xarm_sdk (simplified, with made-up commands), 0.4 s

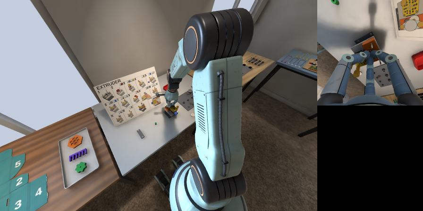R 378 -186 870, 1 1 -100, 54 -84 0, 1, tips 0 -9 146, 8 4 147, -7 4 147. Base. Head -36 51. Camera 37 165 1463, 51 -37 -78, -59 -81 0
arm.set_servo_cartesian([378.4, -185.7, 870.2, -179.9, -0.5, 32.8])
arm.set_gripper_position(5)
arm.move_thumb(0.0, -8.8, 146.1)
arm.move_index(7.9, 4.2, 146.6)
arm.move_middle(-6.5, 3.7, 146.6)
base.move(0.0, 0.0, 0.0)
head.move(-36.1, 51.1)

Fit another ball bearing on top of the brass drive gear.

arm.set_servo_cartesian([378.4, -185.7, 870.1, -179.9, -0.5, 32.9])
arm.set_gripper_position(57)
arm.move_thumb(0.0, -12.8, 147.1)
arm.move_index(10.9, 6.2, 146.6)
arm.move_middle(-11.7, 6.8, 147.0)
base.move(0.0, -0.2, 0.0)
head.move(-36.0, 51.1)
